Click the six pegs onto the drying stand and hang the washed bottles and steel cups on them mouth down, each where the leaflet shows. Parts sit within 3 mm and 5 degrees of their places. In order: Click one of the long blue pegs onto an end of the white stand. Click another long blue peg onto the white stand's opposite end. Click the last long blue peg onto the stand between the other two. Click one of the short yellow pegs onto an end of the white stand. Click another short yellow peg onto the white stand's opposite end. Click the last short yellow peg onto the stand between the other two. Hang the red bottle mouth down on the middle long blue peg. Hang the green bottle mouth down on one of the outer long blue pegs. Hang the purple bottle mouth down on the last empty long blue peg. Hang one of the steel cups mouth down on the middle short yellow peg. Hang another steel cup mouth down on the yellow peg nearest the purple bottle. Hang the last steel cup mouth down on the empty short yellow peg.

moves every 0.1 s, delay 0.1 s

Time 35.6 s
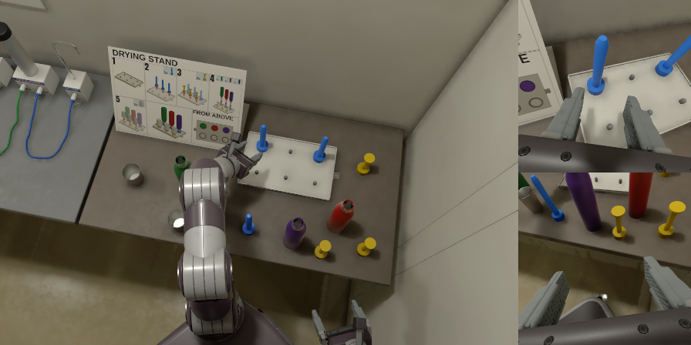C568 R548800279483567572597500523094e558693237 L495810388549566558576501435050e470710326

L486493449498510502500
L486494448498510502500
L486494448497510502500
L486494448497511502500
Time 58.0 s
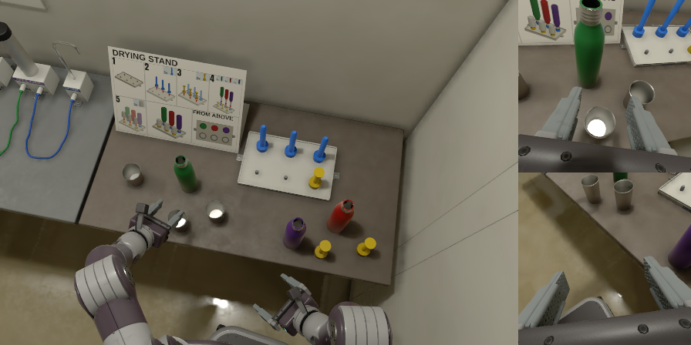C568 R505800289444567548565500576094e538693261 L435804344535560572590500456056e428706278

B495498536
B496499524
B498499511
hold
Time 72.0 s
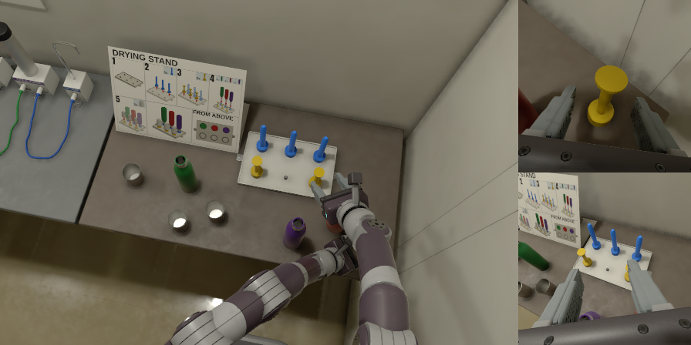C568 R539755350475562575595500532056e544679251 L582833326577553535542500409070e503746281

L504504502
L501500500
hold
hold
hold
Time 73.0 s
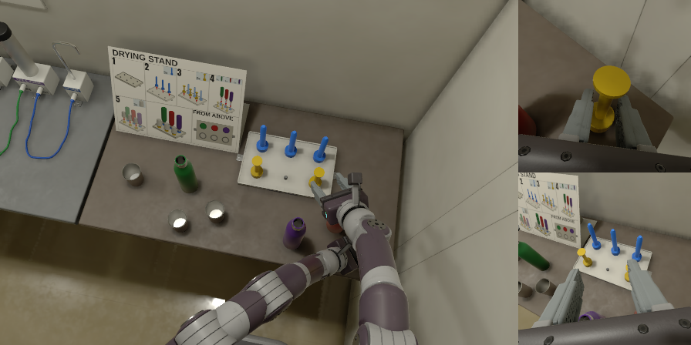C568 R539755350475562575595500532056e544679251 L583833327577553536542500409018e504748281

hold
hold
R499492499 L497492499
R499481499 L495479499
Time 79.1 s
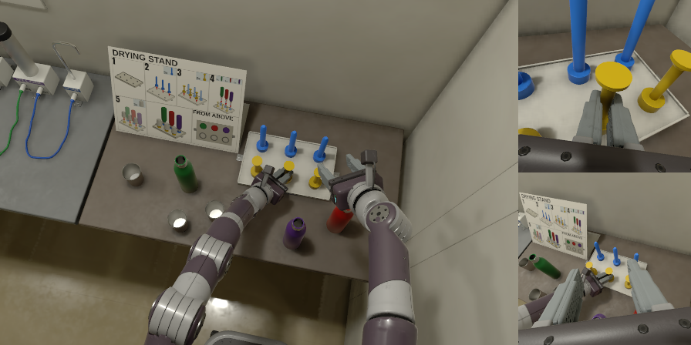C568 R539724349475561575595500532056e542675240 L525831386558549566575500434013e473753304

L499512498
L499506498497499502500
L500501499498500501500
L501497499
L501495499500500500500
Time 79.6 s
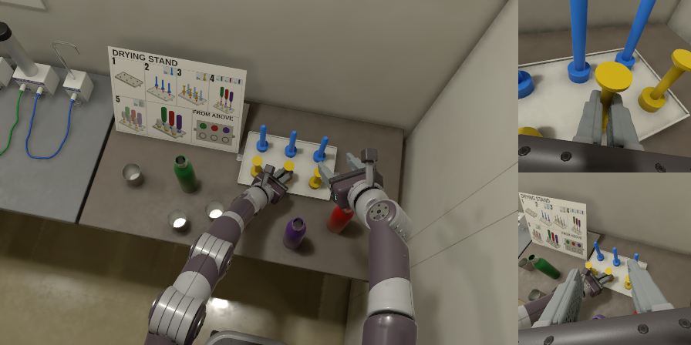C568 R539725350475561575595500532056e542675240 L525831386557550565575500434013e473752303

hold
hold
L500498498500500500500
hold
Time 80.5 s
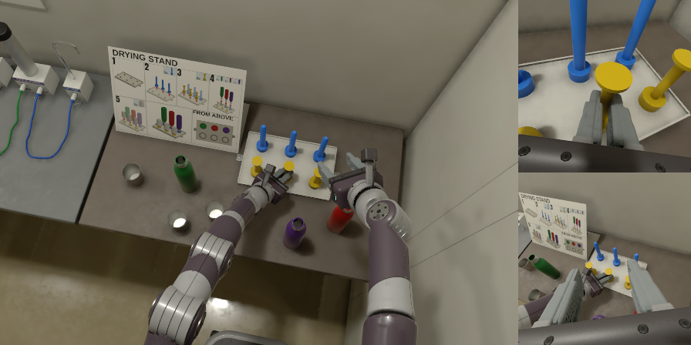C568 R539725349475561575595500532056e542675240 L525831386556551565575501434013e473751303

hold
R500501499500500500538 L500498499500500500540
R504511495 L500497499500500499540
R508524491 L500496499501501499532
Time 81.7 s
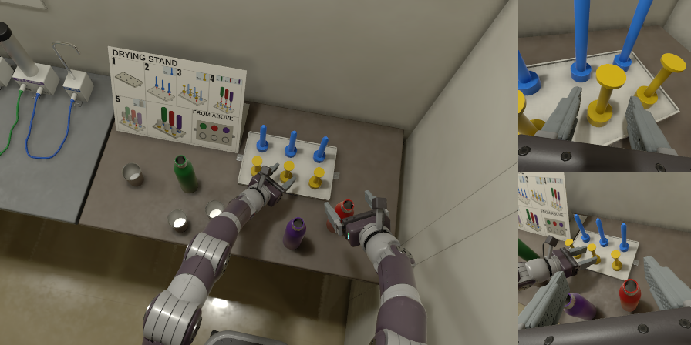C568 R555768337477559577596500528094e551680250 L519822378558550565578491438057e470741300

R517549485 L481469474483488481500
R517548487501502500500 L482470476481487479500
R513545495501502500500 L484469477480487478500
R507541503 L485468477479486477500
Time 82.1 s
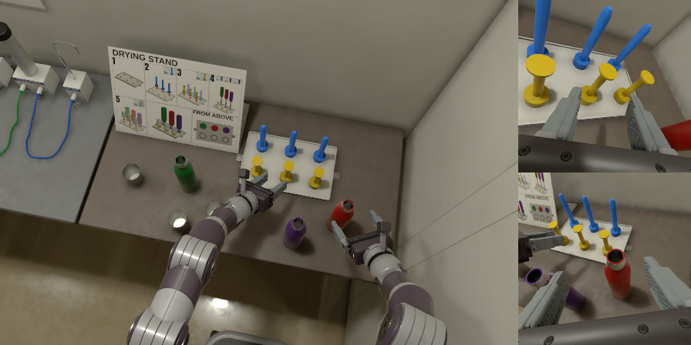C568 R561786333478558579597500526094e561691261 L513810370560550563580457457057e465725295

R501532509 L487466478479486477500
R498522511501501500500 L489464479480486477500
R498510507 L492463480480486477500
R498502502 L495462481480486477500
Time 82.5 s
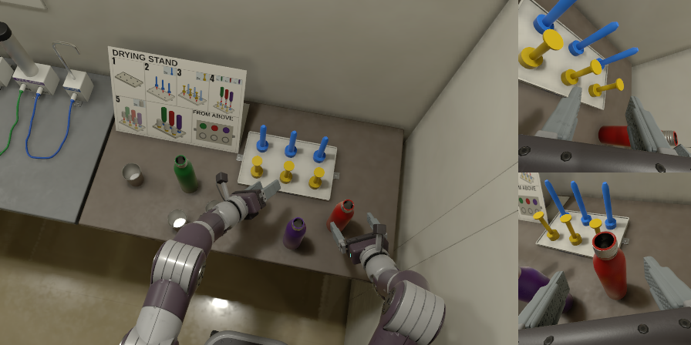C568 R562797337479557579597500525094e564699269 L508796361563548561566425491057e460711288

L497460482480486477500
L499460484480486477500
L501459485479486477500
L502460485480487477500
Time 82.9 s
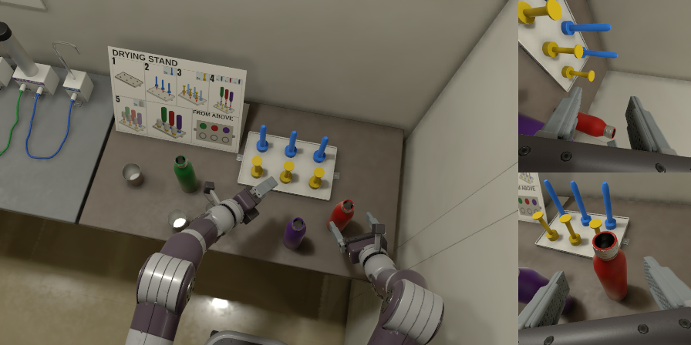C568 R562797337479557579597500525094e564699269 L508780355565544561536411526057e458698279

L503463485481488479500
L503467486483489481500
L502472489487491485500
L502478491491494489500
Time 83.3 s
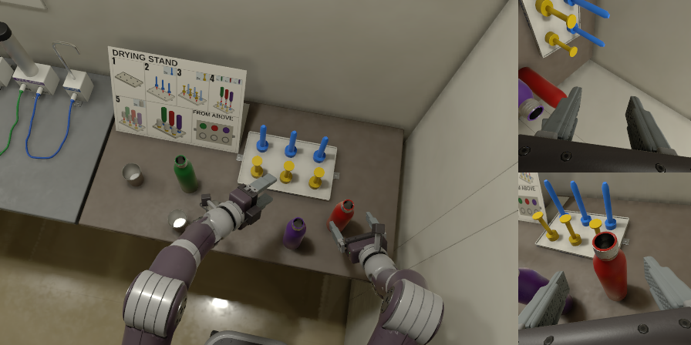C568 R562797337479557579597500525094e564699269 L509765349567541562504415552057e456689270

L501487495495497494500
hold
hold
hold
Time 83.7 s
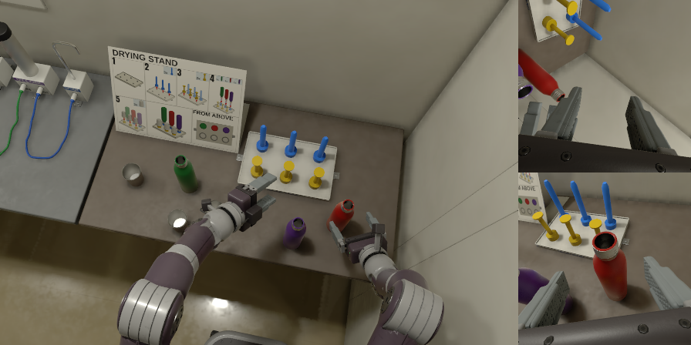C568 R562797337479557579597500525094e564699269 L509763348567541562500417555057e455688268

R498506506
R497514513
R496522521
R495527524
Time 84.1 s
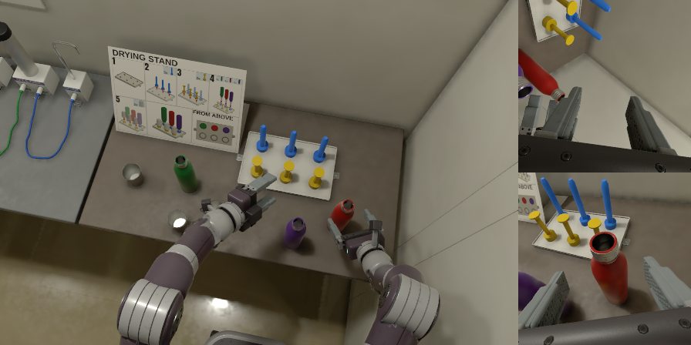C568 R561802343479557579597500525094e564705274 L509763348567541562500417555057e455688268

R495527524
R495524521
R496519517
R497514512
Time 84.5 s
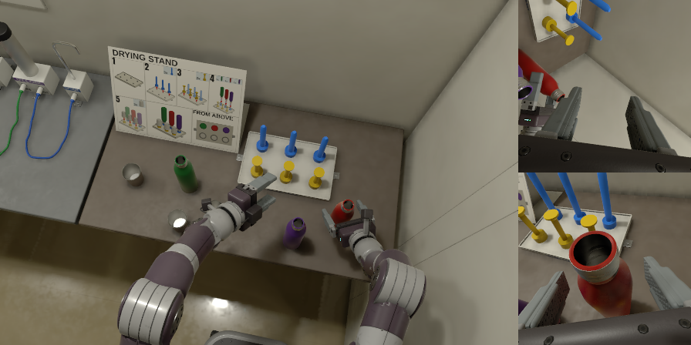C568 R559814353479557579597500525094e563716283 L509763348567541562500416555057e455688268

R499507506
hold
hold
hold
hold
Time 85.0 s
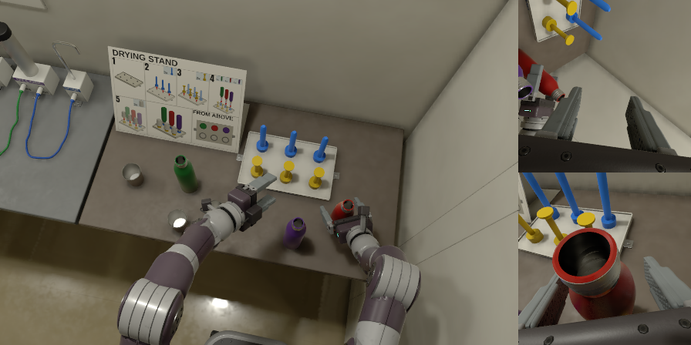C568 R559815354479557579597500525094e563718284 L509763348567541562500416555057e455688268

R499499500500500499460 L500499499500500500528
hold
R499499499500500500500 L499499499
hold
R500496499 L500500499
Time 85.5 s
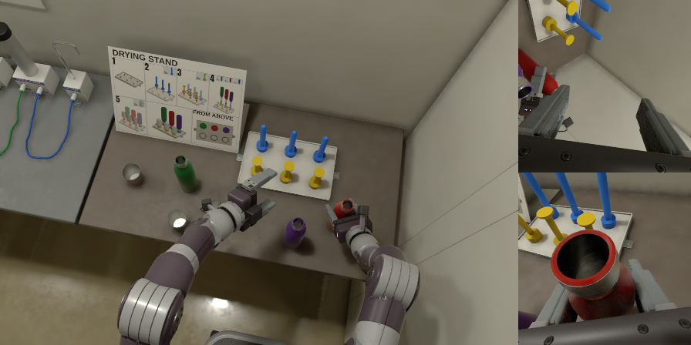C568 R558815354479557579597500525060e563718284 L509763348567541562500417555085e455688268

R499485500500501501500 L502504501501499500500
R498473502499502503500 L503507503502499500500
R496469503498507512500 L501505502
R495469504496512522500
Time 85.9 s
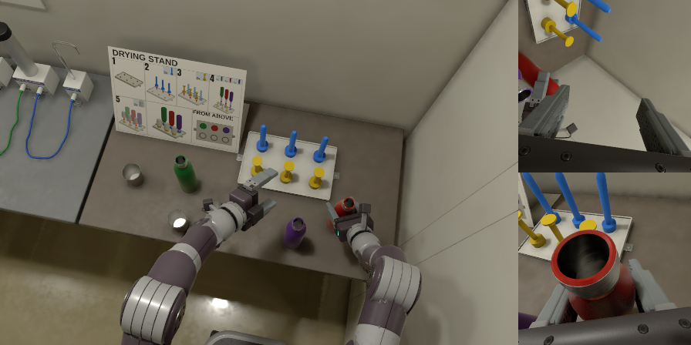C568 R558808355479557579597504522060e561711281 L510765350567540563500416554085e456689270

R494470506495514527500
R494471508494514527500 L500499499
R492471509494514527500
R491472509493514527500
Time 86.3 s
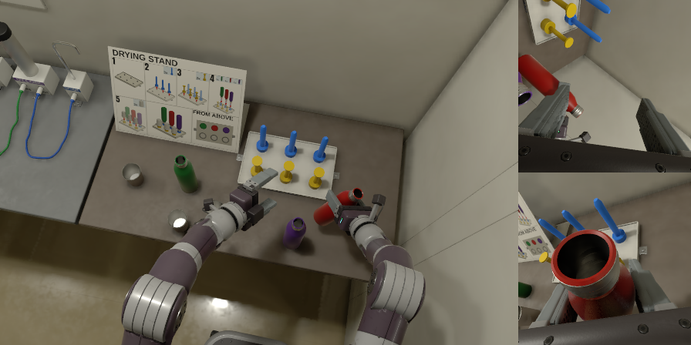C568 R555794358474554580589546498060e559704278 L510765350566540563500416554085e456689270

R489472507492514527500 L499499499
R488472506492514527500
R485472503492514528500
R483474500492514528500
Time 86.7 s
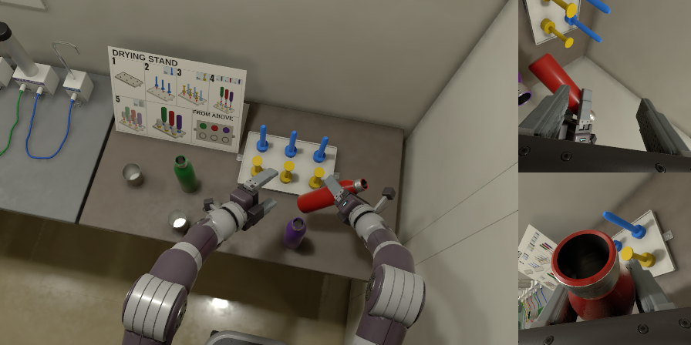C568 R551784361470552580566572478060e556698275 L510765350566540563500416554085e456689270

R481475496491514527500
R480478493490513526500
R480480492491512525500
R483482492492510522500
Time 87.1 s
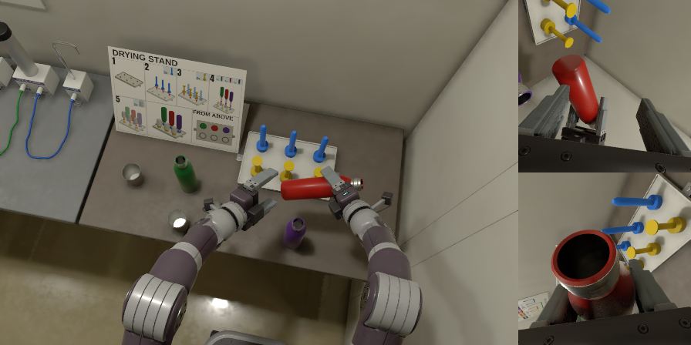C568 R543775359466550579527586457060e552692270 L510765350566540563500416554085e456689270

R485485492493508517500
R489488494495505512500
R493493496497503507500
hold
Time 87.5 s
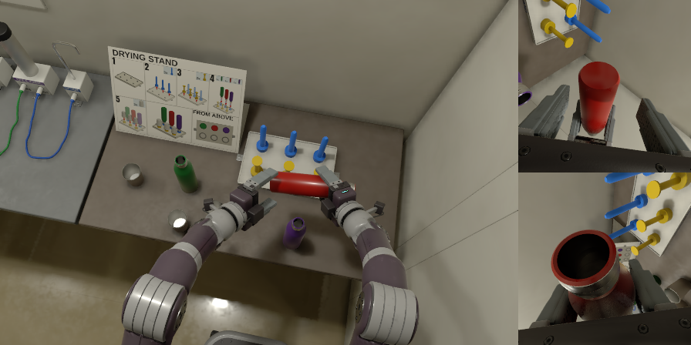C568 R537769357463549579502585448060e550689267 L510765350566540563500416554085e456690270

hold
hold
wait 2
R501498498
hold
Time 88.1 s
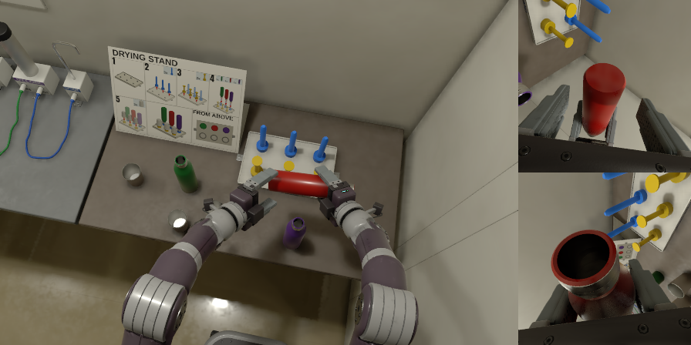C568 R538769357463549579502585448060e550689267 L510765350566540563500416554085e456689270

hold
hold
L507504505
L516508511500500499500
L522512516
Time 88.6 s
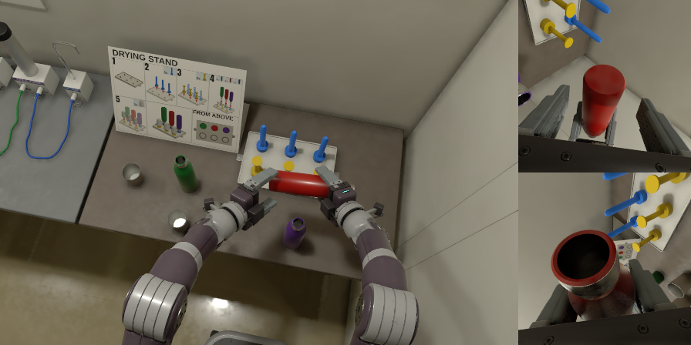C568 R538769357463549579502585448060e550689267 L512766351567540563499416554085e458692273

L523512518
L520511515
L515508510
L507504505
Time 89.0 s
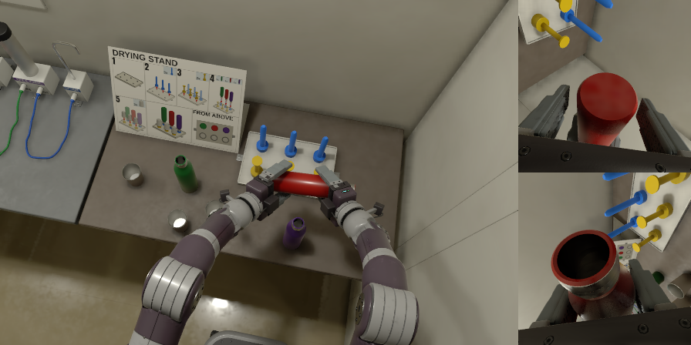C568 R538769357463549579502585448060e550689267 L521772359567540563499416554085e464697280

hold
R499499499
hold
L500499499500500499470
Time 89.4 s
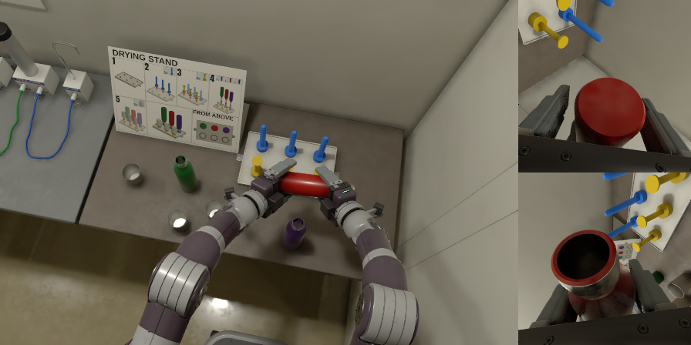C568 R538769357463549579502585448060e550689267 L522772359567539563499416554085e464698281

hold
L499499499500500500500
hold
hold
L500499499500500500494
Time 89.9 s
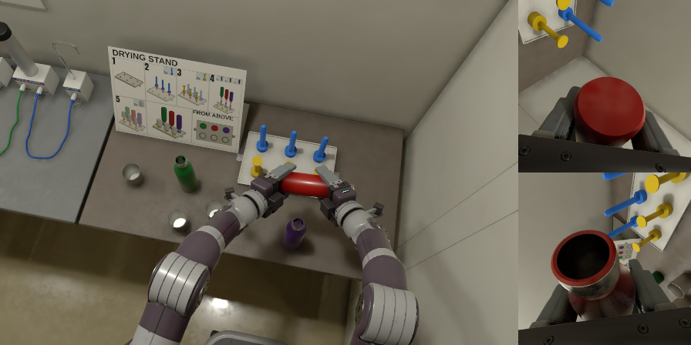C568 R538769357463549579502585448060e550689267 L522772360567539563498416554060e464698281

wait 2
R499499498500500500535
L499499498
hold
R500499499
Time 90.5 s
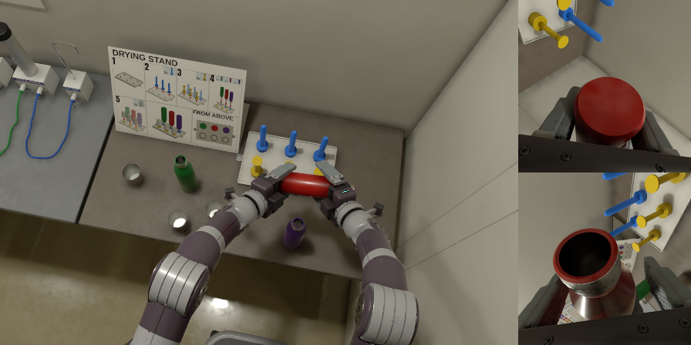C568 R538769357463549579502585448094e550689267 L522772359567539563499416554060e464698281

hold
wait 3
L500499500501501501500
L501497506505503505500
R500498497 L502495514509506510500
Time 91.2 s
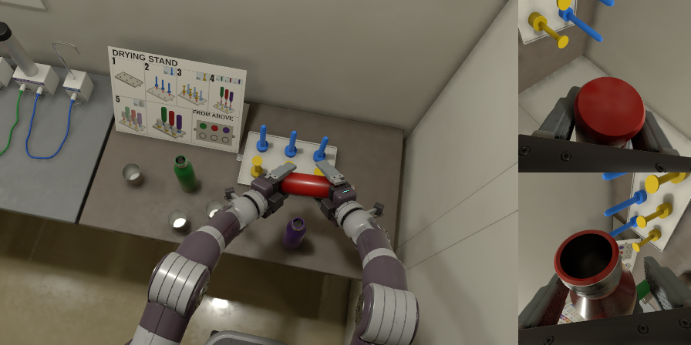C568 R538769357463549579502585448094e550689267 L522772360567540563501415553060e464698281

R505494489 L504492521513509514500
R510492481501499499500 L505491525517511518500
R512502486503496495500 L505490527518512520500
R510517497505493490500 L505489527518511520500
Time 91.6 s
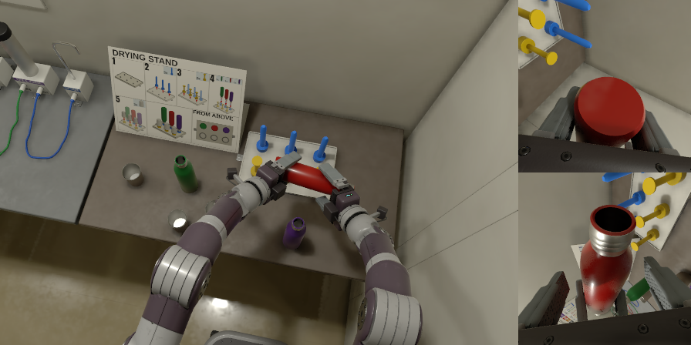C568 R541767352463549579503586449094e552687263 L525770369567542562527409532060e465700286

R507524507507489483500 L505490529519511520500
R503524510509485478500 L506491529519512520500
R501522511510484476500 L505490528518512519500
R501521511510484475500 L505489527518512519500
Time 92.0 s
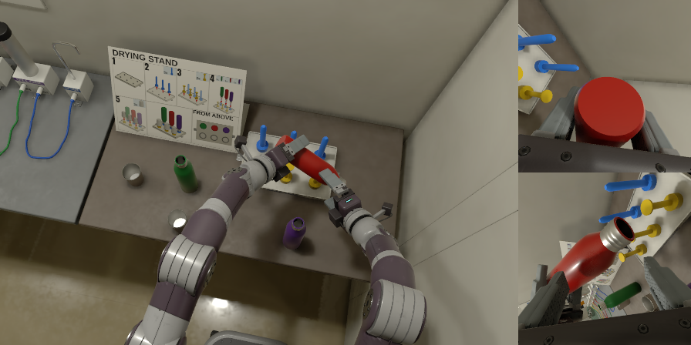C568 R543778356461550577539585464094e555694271 L528766383564546562559420497060e467704292

R501521511510484475500 L505488527519512520500
R501521511510484476500 L505489528519512520500
R501522511511484476500 L505489528519512520500
R501521512511484476500 L506490528518512519500
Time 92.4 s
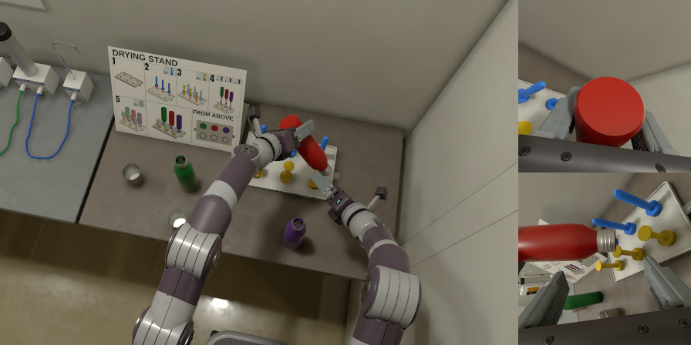C568 R544787361461553576569571486094e556702278 L530763394562547562575441470060e470709299

R501521511510484475500 L506489528518512519500
R501521511510484475500 L506490527518512519500
R501521511510484475500 L505492526518511518500
R501521511510484476500 L505495523516510516500
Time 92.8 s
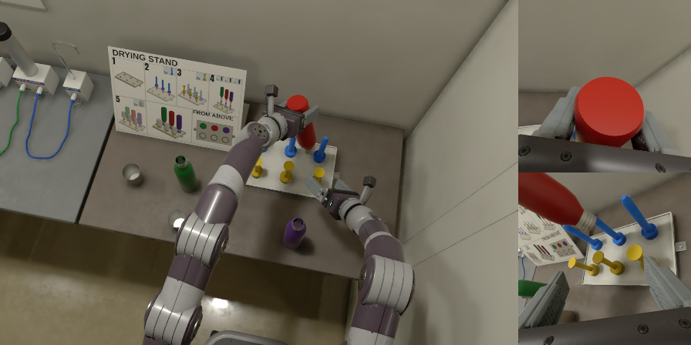C568 R545797367463556574591537518094e556710283 L533759408559548564579480442060e473719307

R501519511510485478500 L503501516513508513500
R501517509509486480500 L501506509509506510500
R501514506507489484500 L500504503505503505500
R500510505505492488500
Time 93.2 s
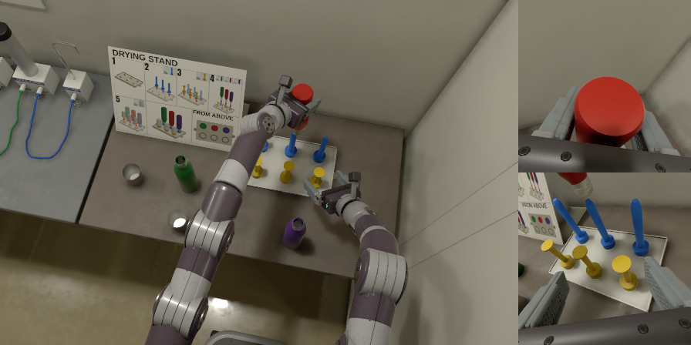C568 R545805371464557574592509538094e557717287 L534761413558549565575499434060e474730310

R500504502503496493500
hold
hold
R499499499
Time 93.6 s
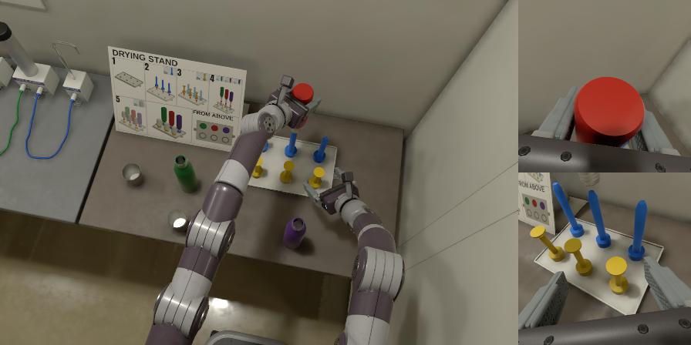C568 R545807372465557574590500543094e556719288 L534761413558548566575500434060e474730310

hold
hold
L498499496
hold
hold
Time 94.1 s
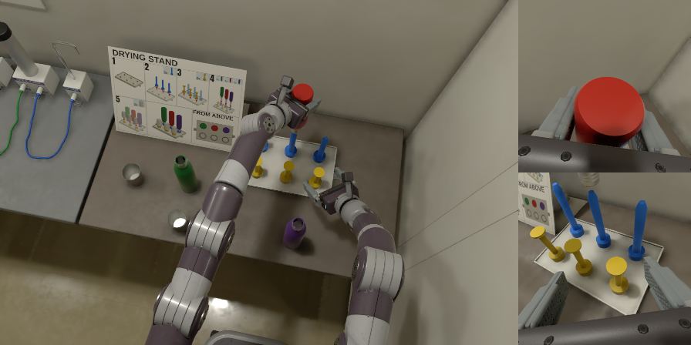C568 R545807372465557574591500543094e556719288 L534761413558548565575500434060e474729310

hold
L498507498501500500500
L498517499
L498533499
L498546498
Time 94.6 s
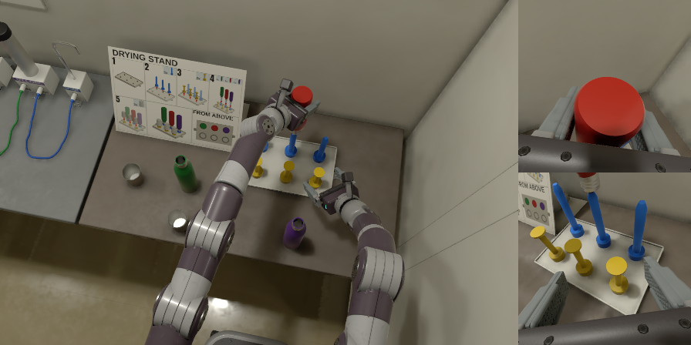C568 R545807372465557574591500542094e556719288 L534769413558548566575500434060e474731311

L499552498
L499551498
L499544497
L498534497
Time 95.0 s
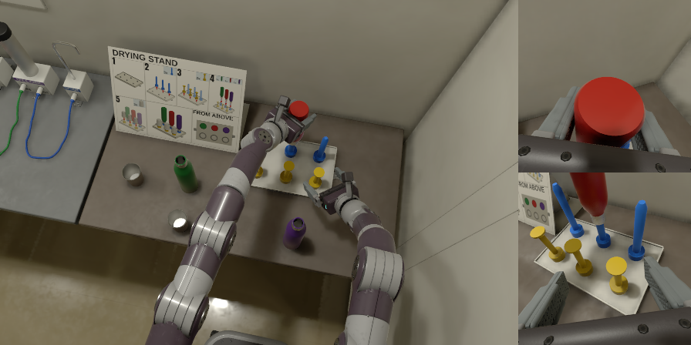C568 R545807372465557574591500542094e556719288 L534788413558548566575500434060e475744312

L498524497
L499517498
L499509498
hold
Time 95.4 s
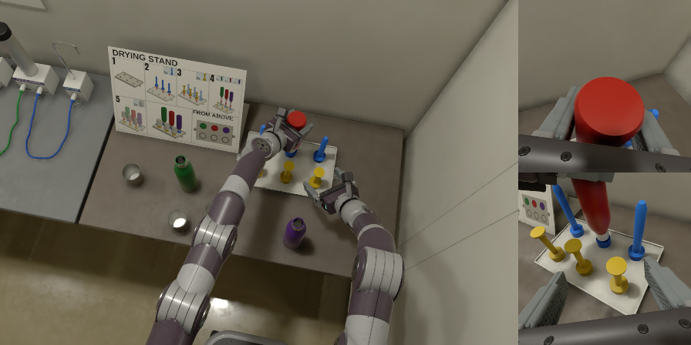C568 R545807372465557574591500542094e556719288 L534798413558547566575500434060e475751313

hold
hold
L499499497
L499496496
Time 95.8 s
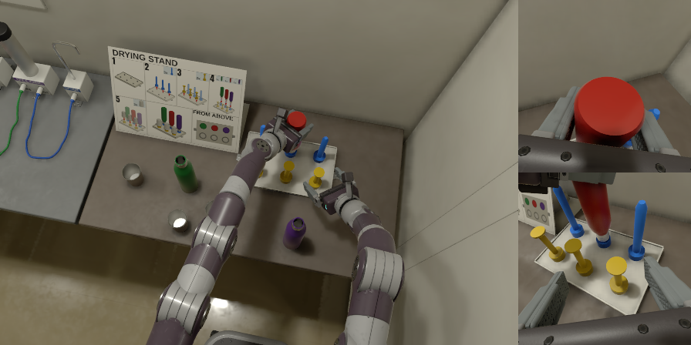C568 R545807372465557574591500542094e556719288 L534798413558547566575500434060e475751313

hold
L500497496
L500500496
L499501497
